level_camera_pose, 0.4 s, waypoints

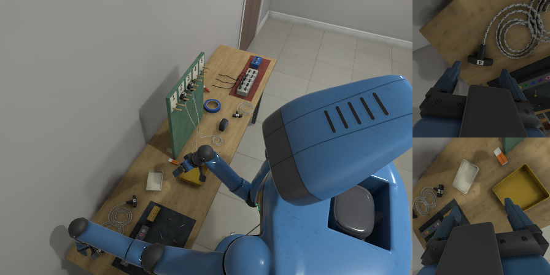R -81 1137 721, -46 87 19, 72 24 65, 94. L -448 1240 379, 0 100 0, 90 0 43, 84. Base. Camera 2044, 2 78 63, 100 -3 0
R480784430454587519572524565094 L388810345500600500590500543084 B500500500

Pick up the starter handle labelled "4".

L388822345499600500590501543084
